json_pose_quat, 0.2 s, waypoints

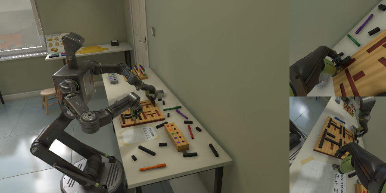R 409 -126 76, 0 2 -100, -4 100 2, 26, tips 15 26 124, 24 68 125, 6 67 125, -10 41 65, -22 40 58. L 513 195 61, 17 12 -98, -96 -20 -19, 10, tips 15 -33 124, 24 -58 125, 7 -57 125, -10 -43 56, -22 -42 51. Base. Camera 606 -1416 832, -9 90 -42, 100 6 -7
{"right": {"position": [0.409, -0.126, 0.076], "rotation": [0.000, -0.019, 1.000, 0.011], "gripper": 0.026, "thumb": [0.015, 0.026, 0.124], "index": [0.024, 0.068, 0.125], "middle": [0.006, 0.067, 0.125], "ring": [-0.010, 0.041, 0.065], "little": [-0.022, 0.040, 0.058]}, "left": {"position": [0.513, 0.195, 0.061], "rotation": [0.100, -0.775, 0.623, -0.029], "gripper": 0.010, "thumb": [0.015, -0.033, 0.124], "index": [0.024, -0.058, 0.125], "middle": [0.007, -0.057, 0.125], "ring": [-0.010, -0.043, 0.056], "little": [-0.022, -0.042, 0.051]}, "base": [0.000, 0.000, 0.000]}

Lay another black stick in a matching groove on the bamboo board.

{"right": {"position": [0.428, -0.175, 0.077], "rotation": [0.000, 0.042, 0.999, 0.011], "little": [-0.022, 0.040, 0.059]}, "left": {"position": [0.514, 0.195, 0.061], "gripper": 0.000, "thumb": [0.016, -0.049, 0.119], "index": [0.023, -0.052, 0.123], "middle": [0.006, -0.047, 0.120], "ring": [-0.010, -0.044, 0.056]}}
